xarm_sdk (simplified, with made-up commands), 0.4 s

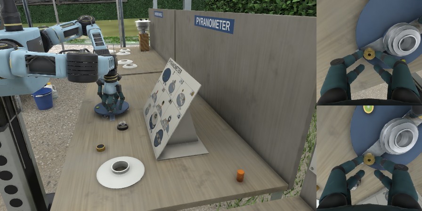R 405 -29 54, -1 0 -100, 68 73 0, 23, tips 19 -19 131, 19 20 131, -19 19 131, -19 -19 131. L 375 121 54, 1 0 -100, -49 -87 0, 23, tips 18 20 131, 19 -20 131, -19 -19 131, -19 19 131. Base. Camera 436 -1040 498, 16 90 -41, 98 -19 -3
right.set_servo_cartesian([404.5, -28.9, 54.3, -179.8, -0.3, 137.2])
right.set_gripper_position(173)
right.move_thumb(18.8, -19.4, 131.0)
right.move_index(18.6, 19.6, 131.0)
right.move_middle(-18.6, 19.4, 130.8)
right.move_ring(-18.6, -19.0, 131.0)
left.set_servo_cartesian([375.1, 120.9, 53.8, -179.9, -0.3, -29.0])
left.set_gripper_position(177)
left.move_thumb(18.4, 19.8, 130.9)
left.move_index(18.6, -19.6, 131.1)
left.move_middle(-18.6, -18.9, 130.9)
left.move_ring(-18.6, 18.8, 131.1)
base.move(0.0, 0.0, 0.0)

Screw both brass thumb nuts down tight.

right.set_servo_cartesian([391.8, -35.6, 51.0, -179.8, -9.5, 93.4])
right.set_gripper_position(37)
right.move_thumb(18.8, -6.9, 126.3)
right.move_index(18.6, 0.6, 123.3)
right.move_middle(-18.6, 1.0, 123.8)
right.move_ring(-18.6, -0.2, 124.0)
left.set_servo_cartesian([386.1, 131.0, 50.3, -180.0, -9.5, -77.0])
left.set_gripper_position(33)
left.move_thumb(18.7, 5.9, 126.1)
left.move_index(18.6, 1.9, 122.4)
left.move_middle(-18.6, 1.8, 122.7)
left.move_ring(-18.6, -2.3, 123.0)
base.move(0.0, -0.1, 0.0)
